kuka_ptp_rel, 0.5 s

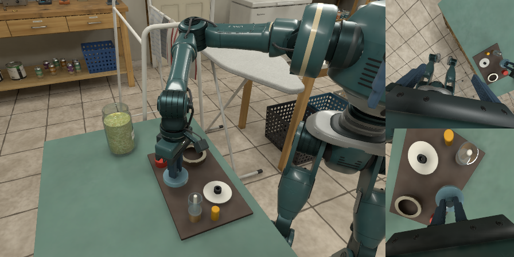R joints -5 88 -10 108 -98 76 -68, 350 -467 97, 0 -1 -100, 100 -5 0, 19. L joints 122 8 -86 90 -58 97 -94, 350 -44 402, 0 0 -100, 0 -100 0, 110. Torso joints 411. Base. Camera 794 -226 598, -75 -32 -58, -40 92 1

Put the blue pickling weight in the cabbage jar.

R: PTP_REL {A1 13.66, A2 22.47, A3 -22.67, A4 -5.57, A5 23.81, A6 -12.03, A7 -18.81}
R: GRIP(0.0)
L: PTP_REL {A1 0.00, A2 -0.03, A3 0.00, A4 -0.05, A5 0.00, A6 0.02, A7 -0.02}
